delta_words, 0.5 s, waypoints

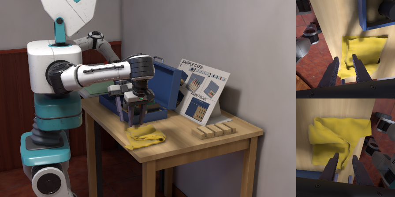R -56 656 1674, -12 96 27, -90 1 -43, 40. L -104 668 1764, 17 91 -38, 90 1 43, 39. Base. Camera 744, 0 31 95, 100 0 0

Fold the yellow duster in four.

R right 48 up 1 away 58 ccw 34 L left 12 up 9 away 25 tipaway 4 ccw 35 tipleft 4 B500500500
